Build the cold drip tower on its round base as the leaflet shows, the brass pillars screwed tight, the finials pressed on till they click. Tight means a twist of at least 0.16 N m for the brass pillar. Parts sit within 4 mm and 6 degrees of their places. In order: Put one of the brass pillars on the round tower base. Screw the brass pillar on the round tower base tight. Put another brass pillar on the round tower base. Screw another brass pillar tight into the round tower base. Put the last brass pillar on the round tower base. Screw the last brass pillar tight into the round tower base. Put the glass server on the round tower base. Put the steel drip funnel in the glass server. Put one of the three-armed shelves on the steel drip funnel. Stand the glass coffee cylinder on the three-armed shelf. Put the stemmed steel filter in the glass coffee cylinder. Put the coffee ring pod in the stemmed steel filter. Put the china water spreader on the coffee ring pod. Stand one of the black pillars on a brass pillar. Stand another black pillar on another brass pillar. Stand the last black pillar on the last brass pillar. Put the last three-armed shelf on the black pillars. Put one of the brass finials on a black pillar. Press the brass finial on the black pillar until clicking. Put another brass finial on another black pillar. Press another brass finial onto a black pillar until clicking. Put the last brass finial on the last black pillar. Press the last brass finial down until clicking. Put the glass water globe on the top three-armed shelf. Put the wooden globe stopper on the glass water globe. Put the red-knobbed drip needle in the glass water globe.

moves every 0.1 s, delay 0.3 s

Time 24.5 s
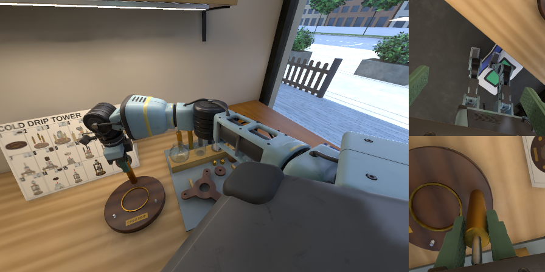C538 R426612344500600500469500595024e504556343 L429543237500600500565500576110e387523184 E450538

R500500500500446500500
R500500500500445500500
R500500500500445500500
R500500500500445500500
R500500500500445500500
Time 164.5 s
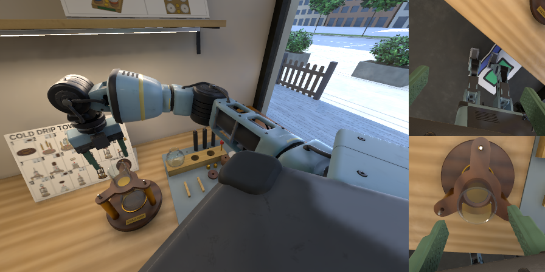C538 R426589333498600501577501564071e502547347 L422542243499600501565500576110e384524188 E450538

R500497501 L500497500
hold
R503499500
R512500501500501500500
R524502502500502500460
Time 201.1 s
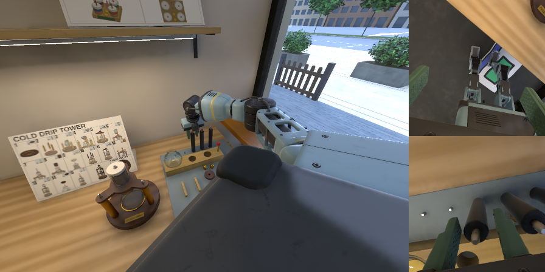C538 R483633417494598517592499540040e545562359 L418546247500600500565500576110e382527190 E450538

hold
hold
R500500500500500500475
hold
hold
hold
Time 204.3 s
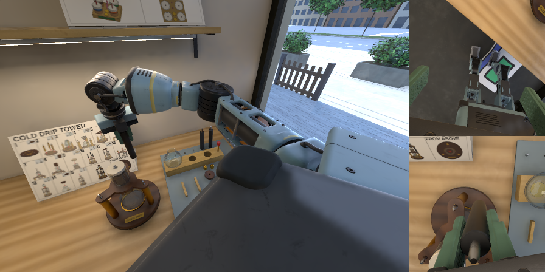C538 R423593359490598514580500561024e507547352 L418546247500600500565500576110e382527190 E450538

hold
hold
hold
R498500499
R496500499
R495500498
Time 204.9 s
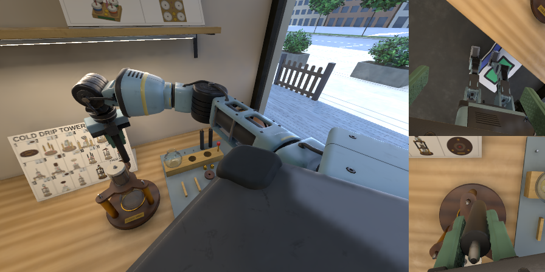C538 R420592356489598514580500560024e502547349 L418546247500600500565500576110e382527190 E450538

R495500498
R495500498
R495500499
R495500499
R495500498
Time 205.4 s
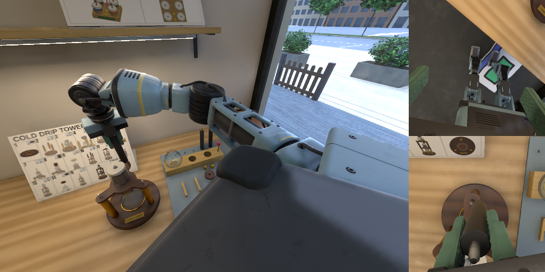C538 R418593355489598514580500560024e501547348 L418546247500600500565500576110e382527190 E450538

R496500498
R497501499
R498502500
R499503500
R500504500
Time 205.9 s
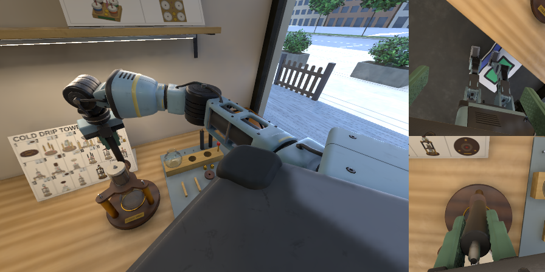C538 R415593354489598514580500561024e498547347 L418546247500600500565500576110e382527190 E450538

R500505499
R500504500
R500504500
R501505500499500499500
R501505500
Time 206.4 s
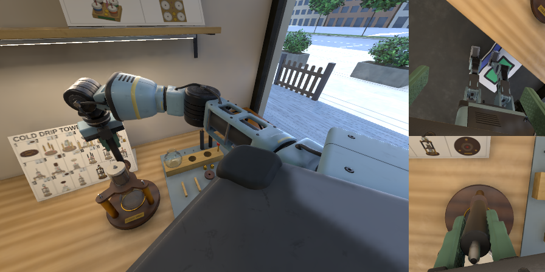C538 R414595354489598514580500560024e497548346 L418546247500600500565500576110e382527190 E450538

R500505500
R501505499
R501504499
R501503499
R501502500
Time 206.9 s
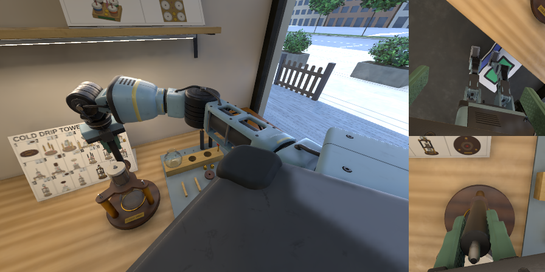C538 R414598355489599514580500560024e497549346 L418546247500600500565500576110e382527190 E450538

hold
hold
hold
R501499499500500499514
hold
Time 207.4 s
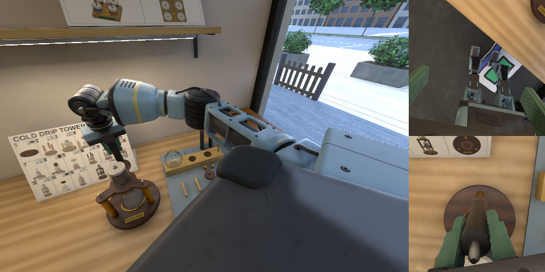C538 R414599354489598514580500561024e498550347 L418546247500600500565500576110e382527190 E450538

R500500500
hold
R502498497
R505493492
R509488488
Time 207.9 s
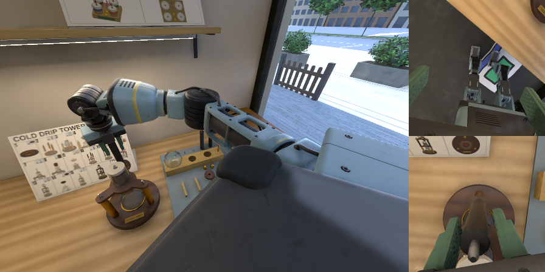C538 R414599355490599514580500561038e497550347 L418546247500600500565500576110e382527190 E450538

R513486485
R518484484
R525483485500501500500
R534484491500502500500
R542488501500503500500
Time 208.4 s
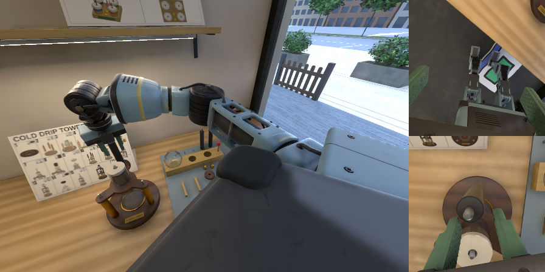C538 R419594348490599514580500561038e501548348 L418546247500600500565500576110e382527190 E450538

R545494512500504499500
R546500521500504499500
R544505528499504500500
R541509533499504500500
R538512535500505499500
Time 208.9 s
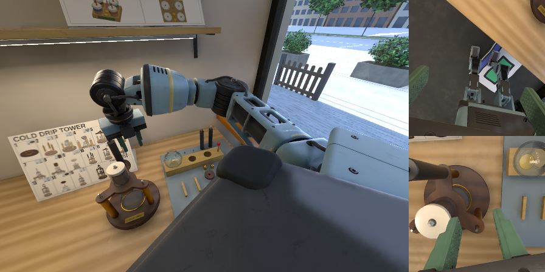C538 R440588349490598515583499556038e517545356 L418546247500600500565500576110e382527190 E450538

R535514537500505499500e537503503
R533515538500504500500
R531516539500504500500
R530517540500504500500
R530517541500504500500
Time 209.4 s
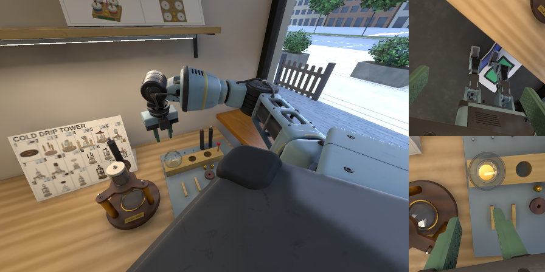C538 R461594367492598515587500549038e541548360 L418546247500600500565500576110e382527190 E450538

R529517540500504500500
R529517540500504500500
R529517541501505500500
R529517541501505500500
R528517539500504500500
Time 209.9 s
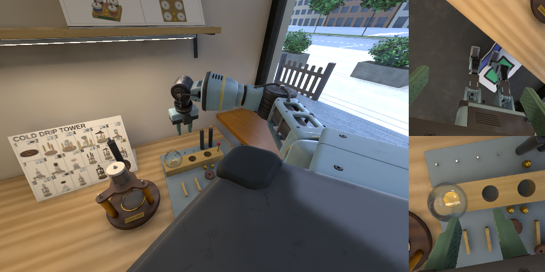C538 R478603390493599515590500543038e555552359 L418546247500600500565500576110e382527190 E450538

R527515537500503500500
R523513532501503500500
R516509523
R510506513
hold
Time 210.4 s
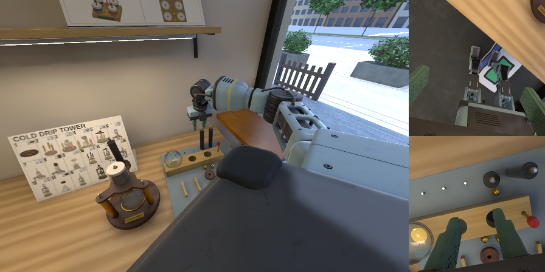C538 R494612411494599516593499536038e561555358 L418546247500600500565500576110e382527190 E450538

R500500501
hold
R500500500
R499504504e496497501
R496510513
R494517516
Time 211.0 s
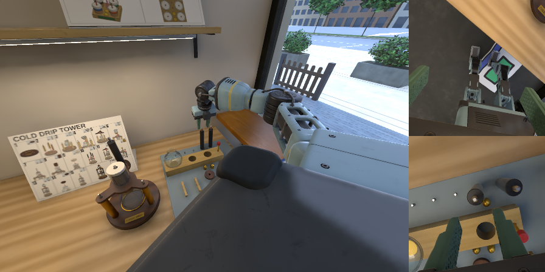C538 R498614416495598517594499535038e561555358 L418546247500600500565500576110e382527190 E450538

R496526511
R498531506
R500533502500500500500
R501531500
R500525500
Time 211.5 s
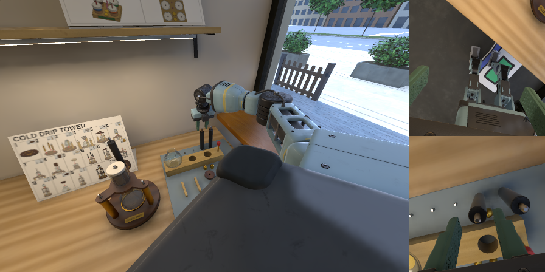C538 R496622421495598517594499535038e555557359 L418546247500600500565500576110e382527190 E450538

R500516500
R500508500
R500503500
hold
hold
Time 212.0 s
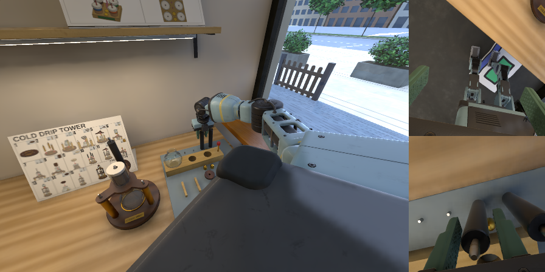C538 R496636422495598517594499535038e551563359 L418546247500600500565500576110e382527190 E450538

R500500500500500500477
hold
hold
hold
hold
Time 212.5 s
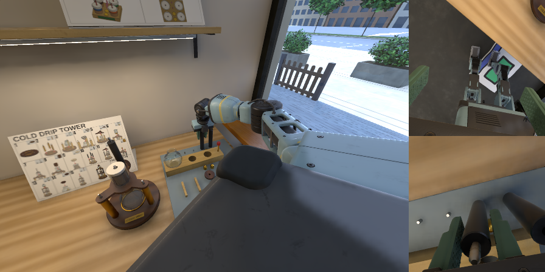C538 R496637422495598517594499535025e551564359 L418546247500600500565500576110e382527190 E450538

hold
R500493500
R500486500
R500478500
R500473498
R499468493500499500500
R498465486500498500500
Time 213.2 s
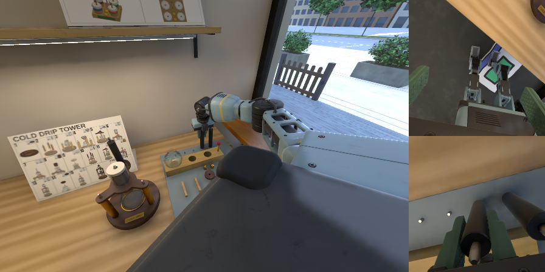C538 R496634422495598517594499535024e552562359 L418546247500600500565500576110e382527190 E450538

R496466475500497500500
R494469464500497500500
R492475457499496500500
R490479453499496500500
R488482450499496500500
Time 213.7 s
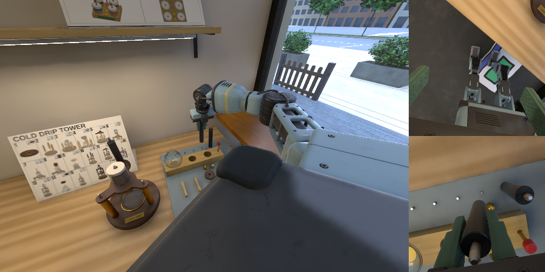C538 R495617416494598517593499537024e559556358 L418546247500600500565500576110e382527190 E450538

R487485450499496500500
R485487449500496500500e501494500
R484489449500496500500e496494501
R483490449499495499500
R481490450499495500500
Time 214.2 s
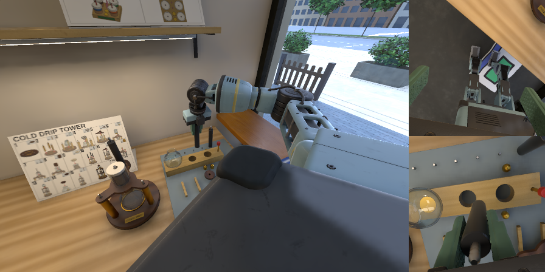C538 R489606390493598516590500544024e567553357 L418546247500600500565500576110e382527190 E450538

R478491451499496500500
R477491452499496500500
R475492452500495500500
R473492454500496500500e462495504
R470492456500496500500e458494503
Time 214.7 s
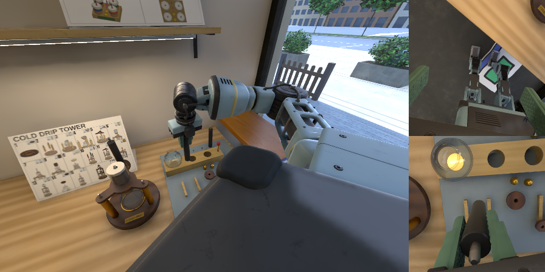C538 R479600363491598516586499551024e561551358 L418546247500600499565500576110e382527190 E450538

R467493458500495500500e455495501
R464494461499495500500e450496497
R461494464499496500500e449496493
R457494469500496500500
R453495474500496501500
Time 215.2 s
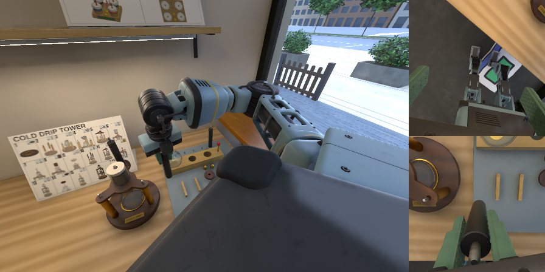C538 R463596337490598515581499558024e539549360 L418546247500600499565500576110e382527190 E450538

R450497481500496501500
R449497488500496501500
R449497495500496501500
R452497500500497501500
R463498503500498501500
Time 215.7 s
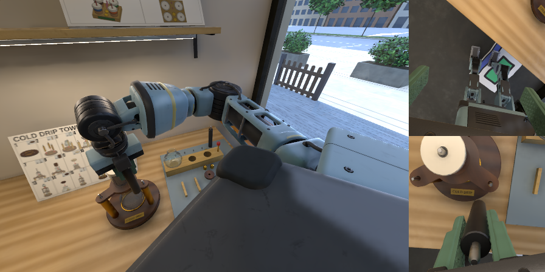C538 R438594322489599513577499564024e511547354 L418546247500600499565500576110e382527190 E450538

R476499504
R488499503
hold
R500499501500500500500
hold
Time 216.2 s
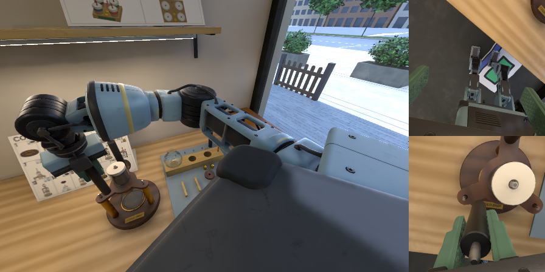C538 R416593321488599513573500568024e494547344 L418546247500600500565500576110e382527190 E450538

hold
hold
R498500499
R496500498
R495500498
R495500499
